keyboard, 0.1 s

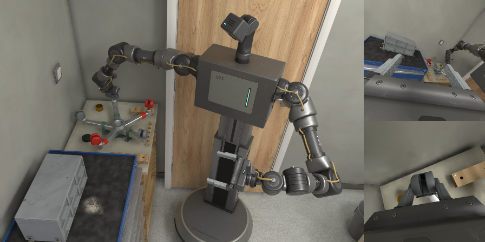R -391 1227 1704, 12 80 59, 98 1 -21, 49. L 162 878 782, -92 7 38, 36 -23 90, 110. Base. Camera 1360, 3 64 76, 100 -4 0

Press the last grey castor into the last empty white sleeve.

R> r1 x10
